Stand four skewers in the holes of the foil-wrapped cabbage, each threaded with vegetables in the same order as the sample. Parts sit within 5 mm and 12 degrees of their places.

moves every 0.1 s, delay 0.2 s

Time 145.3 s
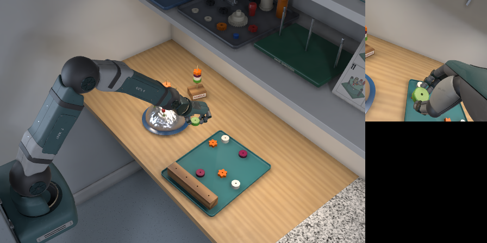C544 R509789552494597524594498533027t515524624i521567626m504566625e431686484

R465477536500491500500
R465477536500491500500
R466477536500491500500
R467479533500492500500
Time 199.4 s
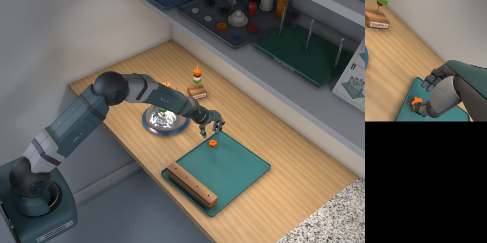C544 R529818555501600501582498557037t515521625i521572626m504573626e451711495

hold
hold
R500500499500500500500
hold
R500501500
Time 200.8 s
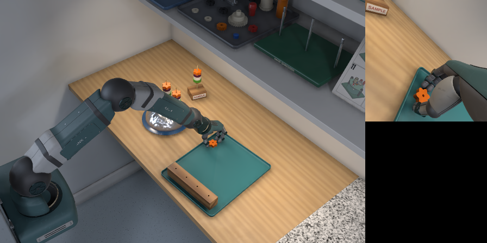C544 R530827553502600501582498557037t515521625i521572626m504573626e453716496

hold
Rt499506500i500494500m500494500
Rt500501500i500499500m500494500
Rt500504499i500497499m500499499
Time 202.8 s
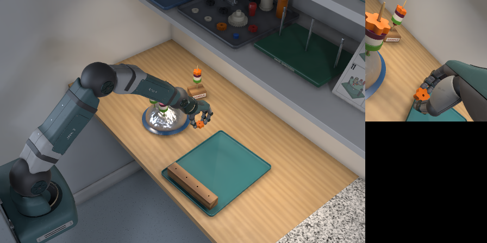C544 R512803562502600502576497565027t515525625i521567626m504567625e437696494

R460462521499492501500
R460462521500492501500m501499500
R461463521500493500500i500496499
R463465519500493500500
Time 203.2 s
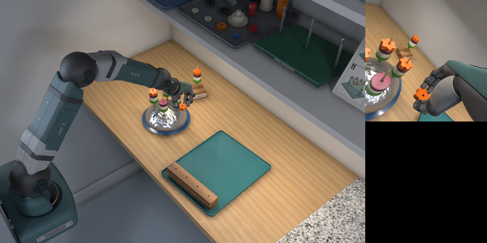C544 R496787571502600501568498573027t515525625i521567626m504567625e426687492

R471473515500494501500
R480483511500496501500
R490493506
hold
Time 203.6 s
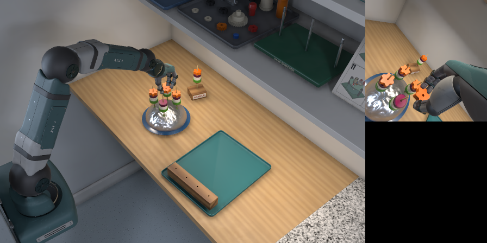C544 R483774577502600502561498579027t515525625i521567626m504567626e418682489

hold
R500501500
hold
hold
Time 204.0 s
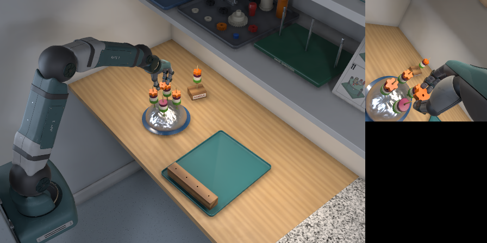C544 R481773578501600502561498580027t515525625i521567626m504567626e418682489

R500510500
R500519499
R500520499
R500515500
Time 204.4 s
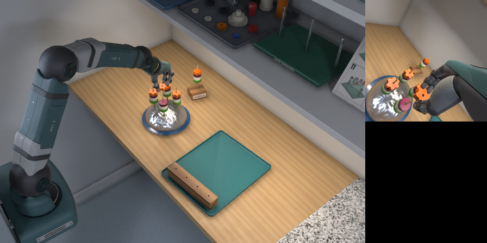C544 R481777578501600502561498580027t515525625i521567626m504567626e419683490

R500511500
R500513500
R501519500
R501525501
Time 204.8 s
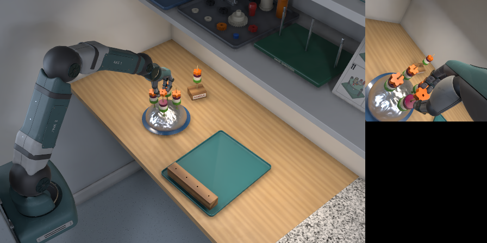C544 R481783578501600502561498580027t515525625i521567626m504567626e420685492

R501522501
R500514501t500505499i500497499
R500507500t500502500i500499500m500499500
Rt500499500i500501500m500501500
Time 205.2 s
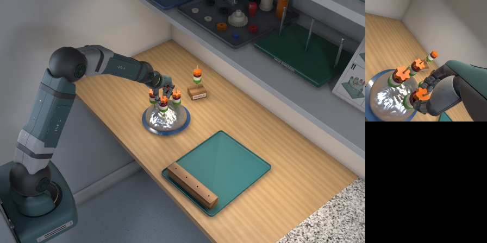C544 R481792579501600501561498580027t515525625i521567626m504567626e423688496

R500501500t500497500i500503500m500504500
Rt500495500i500505500m500506500
Ri500505500
Rt500498500i500503500
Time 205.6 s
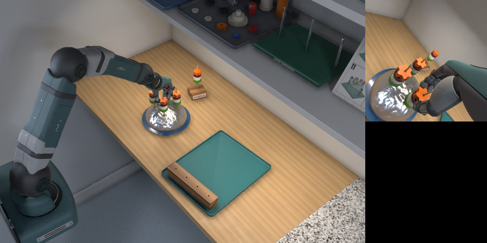C544 R481792579501600502561498580034t515522625i521570626m504571626e423688496

R500498500
R501493500
R502487500t500501500
R506486499500501500500t500501499
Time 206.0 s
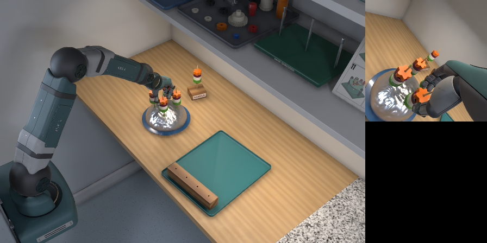C544 R481791579501600502561498580038t515520625i521573626m504573626e423688496

R509490499
R507495499500501500500i500499500
hold
hold
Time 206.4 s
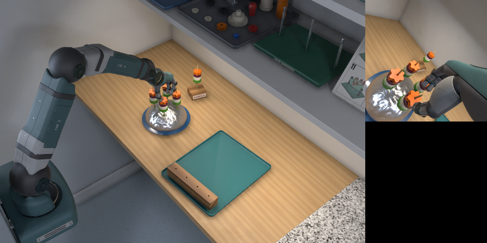C544 R484787579501600502562498579037t515521624i521573626m504573626e423687494

Rt500504500i500494499m500494499
hold
Rt500504500i500495500m500494500
Rt500503500
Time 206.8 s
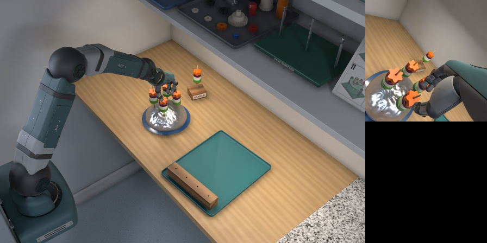C544 R484787579501600502562498579030t515524624i521568625m504569625e423687494

Ri500499500m500499500
Rt500502500
Rt500503499i500498499m500499499
Rt500499500i500501500m499500500
Rt500503500i500498500m500499500
Rt500503500m500499500
hold
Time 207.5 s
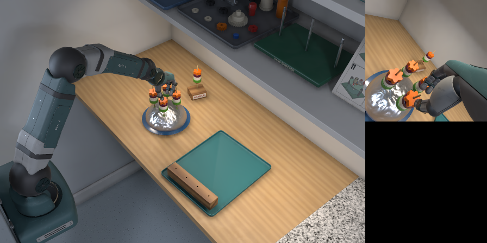C544 R484787579501600502562498579023t516527624i521566625m504566625e423687494

R500500501t499498500i500502500m500501500
R501500507500499500500
R501500512
R501500510500499500500
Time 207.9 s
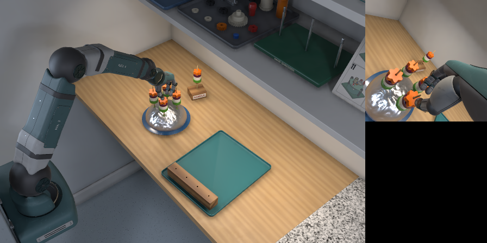C544 R484787579501600502562498579021t515529624i521565625m504566625e423688495

R500497504
R500485498
R502475497
R512480504500501500500
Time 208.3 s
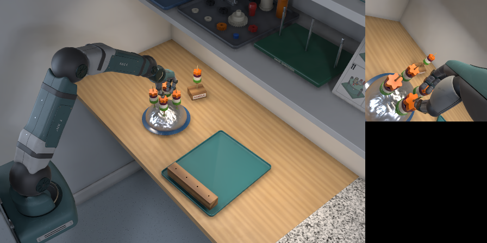C544 R484786582501600501561498580024t515527624i521566625m504566625e423688495

R523493512500502500500
R530500517500503500500
R529503517
R518513510
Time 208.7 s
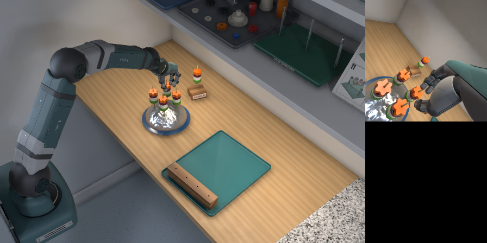C544 R491780585501600501562498578024t515527624i521566625m504566625e426691498

R507524504
R502520507
R501508513500499500500
R501501510
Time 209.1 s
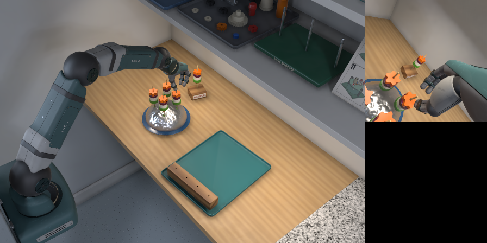C544 R497786589501600501563498578024t515527624i521566625m504566625e430697502

R500498503
R499485498
R498474498
R490480507500498500500
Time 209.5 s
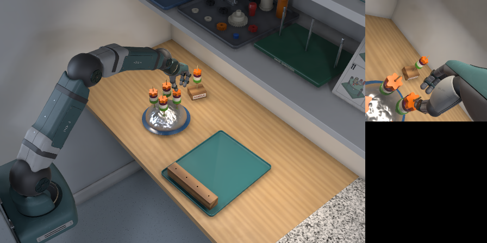C544 R497786592501600501562498578024t515527624i521566625m504566625e431698503

R481492517500496500500
R477500523500495500500
R478503523500495500500
R485514514
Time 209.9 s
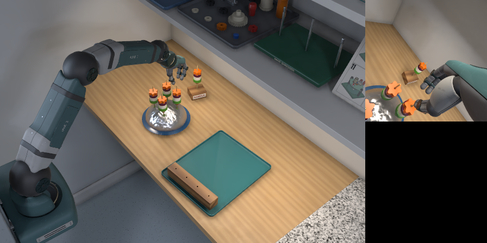C544 R492779596501600501559498580024t515527624i521566625m504566625e428697504

R494524507
R498520509500499500500
R499507514
R499501511500499500500
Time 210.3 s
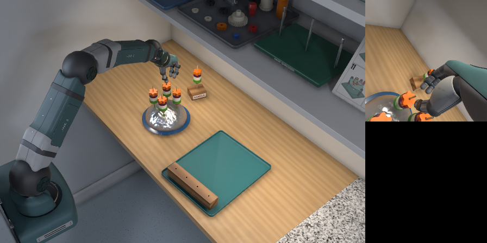C544 R487786602501600501556498583024t515527624i521566625m504566625e428701508

R500497504
R500486498
R498475494
R487480484
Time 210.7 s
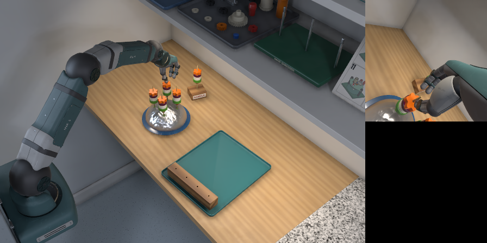C544 R487786605501600501555498583024t515527624i521566625m504566625e428702509

R476492474500499500500
R469498469
R470502470500498500500
R481514481
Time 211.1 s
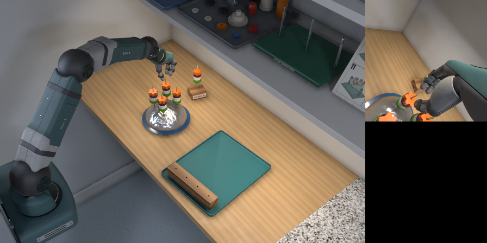C544 R480780598501600502555498584024t515527624i521566625m504566625e422691501

R493525495
R500521509
R500508515500499500500
R499500511500499500500
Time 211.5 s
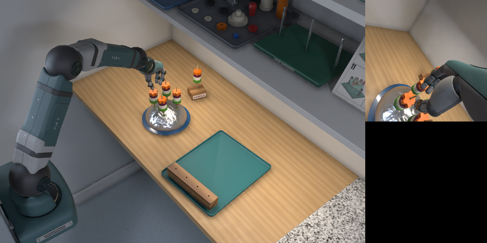C544 R474786592501600502553498585024t515527624i521566625m504566625e420690501

R500497504
R501486499
R500475496
R500479496
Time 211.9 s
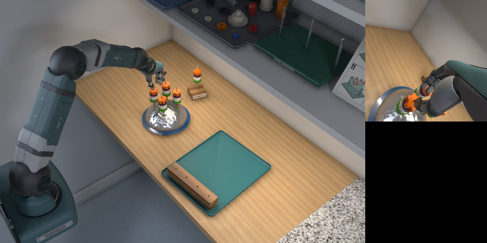C544 R474786595501600501553498585024t515527624i521566625m504566625e420691502

hold
hold
R500501501
hold
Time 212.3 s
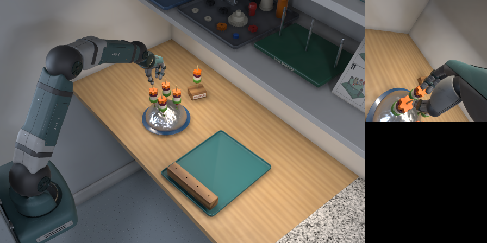C544 R474779594501600502553498585024t515527624i521566625m504566625e419689500

R499497499t500488500i500512500m500512500
R500493498t500482500i500518500m500517500
R498491492m500515500
R496492483500501500500
